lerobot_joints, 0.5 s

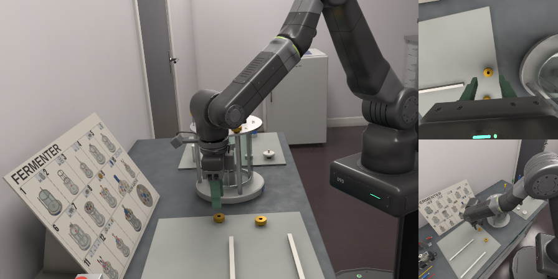R joints -3 46 77 0 57 38, 612 -32 76, 0 0 -100, -56 -83 0, 48. Torso joints 447. Base. Camera 985 719 512, -41 -85 -32, -89 46 -8
{"j1.pos": -3.4, "j2.pos": 46.2, "j3.pos": 77.3, "j4.pos": 0.0, "j5.pos": 56.6, "j6.pos": 37.7, "grip.pos": 44, "t1.pos": 447.0, "forward.pos": 0.0, "left.pos": 0.0, "turn_left.pos": 0.0}

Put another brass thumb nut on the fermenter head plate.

{"j1.pos": -3.3, "j2.pos": 49.7, "j3.pos": 78.3, "j4.pos": 0.0, "j5.pos": 52.0, "j6.pos": 37.8, "grip.pos": 44, "t1.pos": 447.0, "forward.pos": -0.1, "left.pos": 0.3, "turn_left.pos": 0.0}
